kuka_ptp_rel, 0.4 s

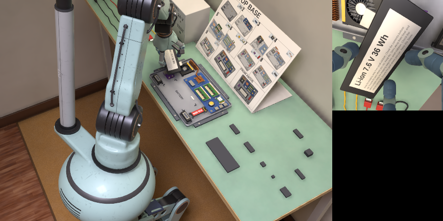R joints -29 7 122 -11 32 -111, 361 202 63, 16 8 -98, -84 53 -9, 58, tips 0 -48 146, 26 18 145, -26 18 145. Torso joints 153. Base. Camera -469 -659 1199, 44 45 -78, 72 -69 0

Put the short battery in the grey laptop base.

PTP_REL {A1 5.19, A2 -5.25, A3 7.26, A4 1.79, A5 -0.28, A6 -20.68}
GRIP(43.1)
